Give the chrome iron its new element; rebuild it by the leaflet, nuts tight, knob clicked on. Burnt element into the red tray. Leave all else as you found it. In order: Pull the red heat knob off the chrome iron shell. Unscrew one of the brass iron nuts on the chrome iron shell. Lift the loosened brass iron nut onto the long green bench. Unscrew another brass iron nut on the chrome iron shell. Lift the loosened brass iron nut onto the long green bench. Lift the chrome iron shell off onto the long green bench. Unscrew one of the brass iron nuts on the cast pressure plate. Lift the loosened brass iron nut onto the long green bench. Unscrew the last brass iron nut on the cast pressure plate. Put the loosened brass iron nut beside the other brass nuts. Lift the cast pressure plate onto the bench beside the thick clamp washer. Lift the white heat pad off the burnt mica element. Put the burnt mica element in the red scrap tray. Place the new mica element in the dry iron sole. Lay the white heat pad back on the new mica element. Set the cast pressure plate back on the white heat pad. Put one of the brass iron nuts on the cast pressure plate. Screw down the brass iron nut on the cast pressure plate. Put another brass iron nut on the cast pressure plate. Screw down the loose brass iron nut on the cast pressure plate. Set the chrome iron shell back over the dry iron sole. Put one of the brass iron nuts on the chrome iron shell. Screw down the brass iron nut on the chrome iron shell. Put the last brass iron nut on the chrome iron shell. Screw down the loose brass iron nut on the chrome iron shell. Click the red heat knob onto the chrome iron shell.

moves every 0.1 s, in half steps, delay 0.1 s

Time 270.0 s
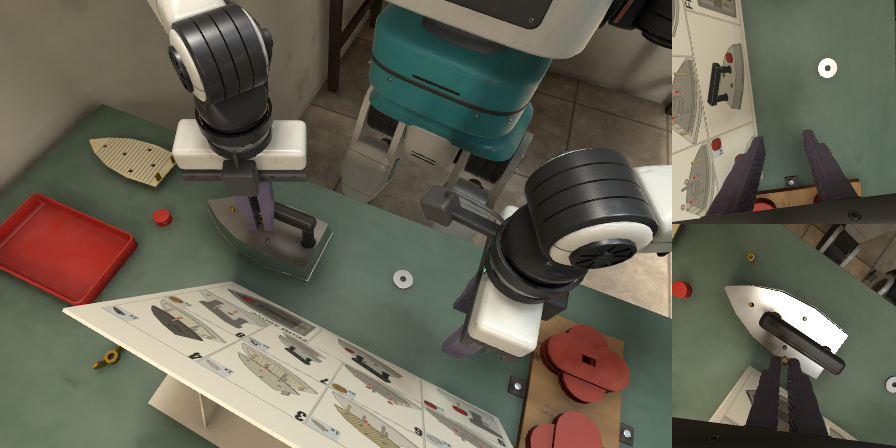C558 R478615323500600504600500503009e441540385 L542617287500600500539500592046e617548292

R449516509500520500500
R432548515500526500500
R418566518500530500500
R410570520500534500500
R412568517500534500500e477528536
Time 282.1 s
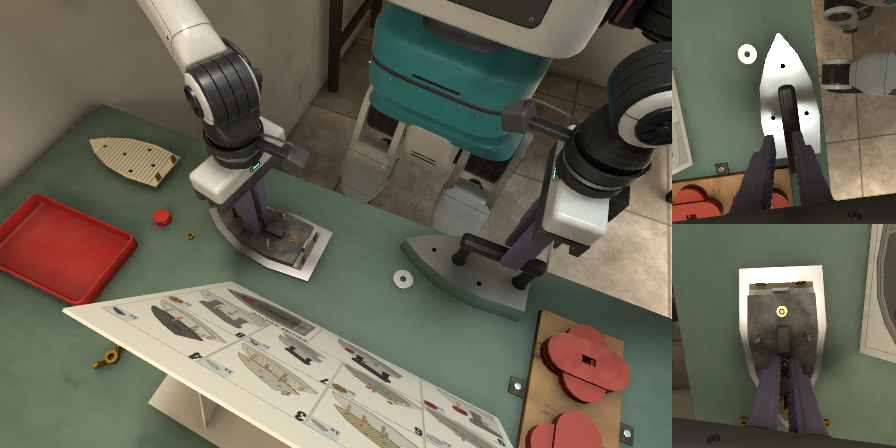C558 R473637334500600500453500412009e434543394 L563615312500600500539500592021e637548297

R500500500500432500506
R500500500
hold
R500500500500500500500
hold
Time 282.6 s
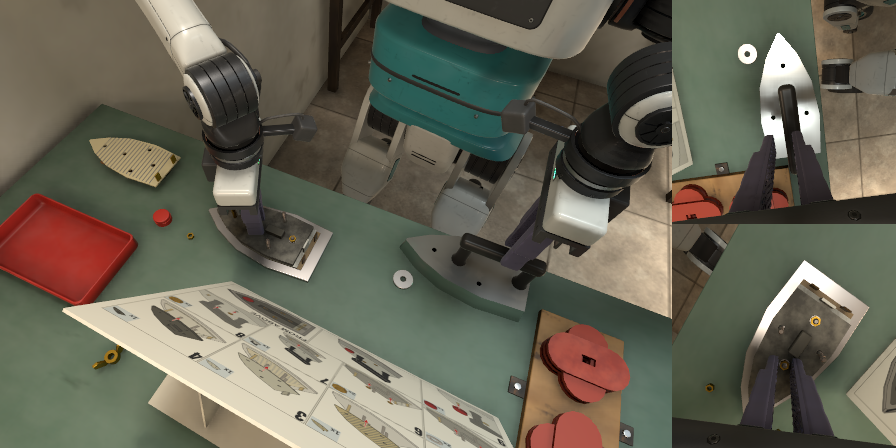C558 R473637334500600500504500400015e434544394 L563615312500600500539500592021e637547298

R500500500500508500500
R500500500500550500500
R500500502500594500500
R500500502500614500500e502488500
R500500502500608500485
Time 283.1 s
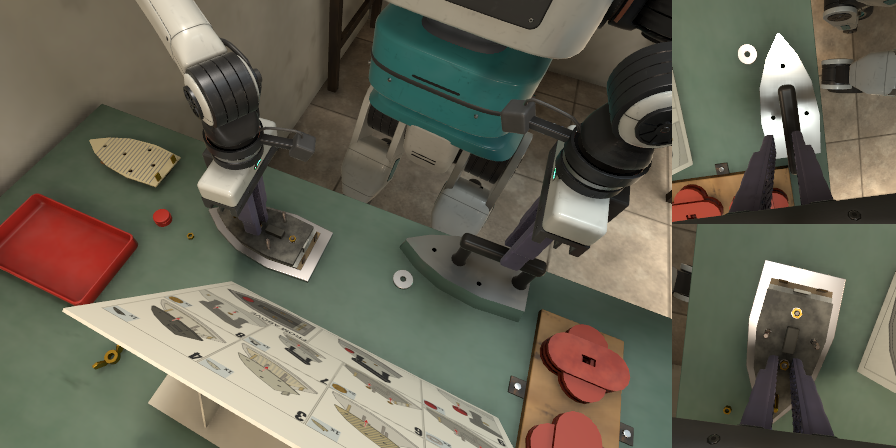C558 R473637334500600500457500410015e434544394 L563615312500600500539500592021e637547298

R500498500500568500500
R500500500
R500500500
hold
hold
R500500500500492500500
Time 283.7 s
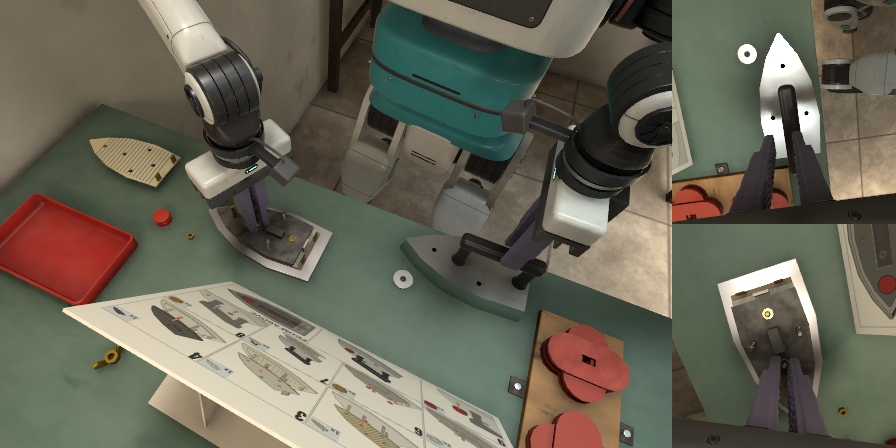C558 R473636334500600500425500434009e434543394 L563615312500600500539500592021e637547298

R500500500500452500500
R500500498500406500500
R500500498500386500500e500502500
R500500498500392500510
R500500500500434500506
